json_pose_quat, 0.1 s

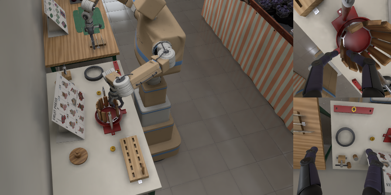R 380 -350 314, 0 0 -100, 0 100 0, 126, tips 0 -74 146, 0 74 147. L 327 195 163, 0 0 -100, 86 -51 0, 20, tips 0 19 146, 0 -18 147. Base. Camera 456 1266 1537, -20 -61 -77, -96 29 1
{"right": {"position": [0.380, -0.350, 0.314], "rotation": [0.001, 0.000, -1.000, 0.000], "gripper": 0.126, "thumb": [0.000, -0.074, 0.146], "index": [0.000, 0.074, 0.147]}, "left": {"position": [0.327, 0.195, 0.163], "rotation": [0.001, -0.869, -0.495, 0.000], "gripper": 0.020, "thumb": [0.000, 0.019, 0.146], "index": [0.000, -0.018, 0.147]}, "base": [0.000, 0.000, 0.000]}

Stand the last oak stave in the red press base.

{"right": {"position": [0.380, -0.351, 0.314], "rotation": [0.001, 0.000, -1.000, 0.001]}, "left": {"position": [0.326, 0.212, 0.189], "rotation": [0.002, -0.864, -0.504, 0.000], "gripper": 0.025, "thumb": [0.000, 0.021, 0.146], "index": [0.000, -0.021, 0.147]}}
